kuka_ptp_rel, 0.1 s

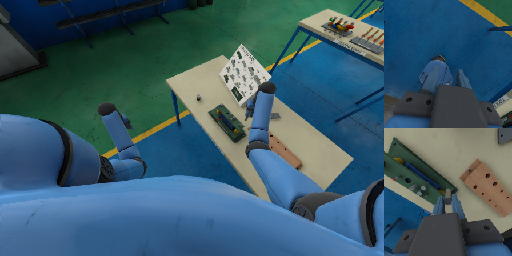R joints 7 32 76 0 -108 -10, 614 -279 185, 0 -1 -100, 6 -100 1, 21. L joints 40 10 102 0 -112 19, 394 478 144, 0 0 -100, 85 -52 0, 44. Torso joints 828. Base. Camera 94 11 875, 46 8 -88, 16 -99 0

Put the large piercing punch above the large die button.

R: PTP_REL {A1 -2.61, A2 1.63, A3 -1.09, A4 -0.06, A5 -0.54, A6 -2.24}
R: GRIP(15.9)
L: PTP_REL {A1 0.00, A2 0.03, A3 -0.07, A4 0.00, A5 0.03, A6 0.00}
